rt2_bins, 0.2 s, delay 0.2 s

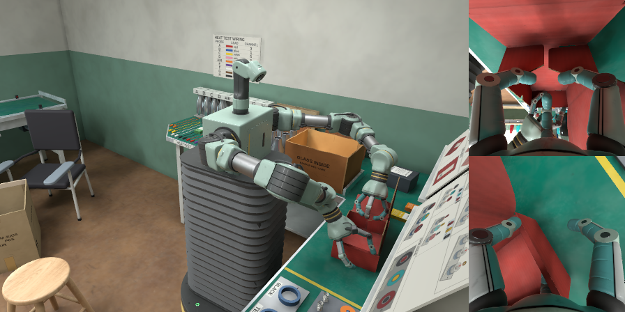R 562 -132 50, 64 -6 -77, -73 -38 -57, 85, tips 0 -54 146, 40 23 146, -47 24 147. L 547 93 69, -1 -44 -90, 88 42 -21, 38, tips 0 28 133, 23 -13 133, -23 -13 132. Base. Camera 651 -1070 801, -48 77 -41, 85 53 1

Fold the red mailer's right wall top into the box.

0 128 128 128 128 128 127 107 128 128 128 129 129 129 128 128 128 128 128 128 128 128 128 171 128 127 127 128 128 128 128 128 128 128 128 128
